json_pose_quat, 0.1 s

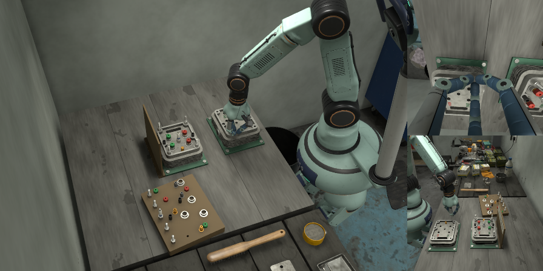R 288 -139 115, -1 0 -100, 91 -42 -1, 4, tips 0 -11 146, 8 5 145, -8 5 145. Base. Camera 791 884 1287, -24 -64 -73, -94 34 1
{"arm": {"position": [0.288, -0.139, 0.115], "rotation": [0.004, -0.844, -0.537, 0.003], "gripper": 0.004, "thumb": [0.000, -0.011, 0.146], "index": [0.008, 0.005, 0.145], "middle": [-0.008, 0.005, 0.145]}, "base": [0.000, 0.000, 0.000]}

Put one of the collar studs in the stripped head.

{"arm": {"position": [0.328, -0.103, 0.115], "rotation": [0.004, -0.809, -0.587, 0.003], "gripper": 0.027, "thumb": [0.000, -0.022, 0.146], "index": [0.019, 0.010, 0.146], "middle": [-0.018, 0.011, 0.146]}}
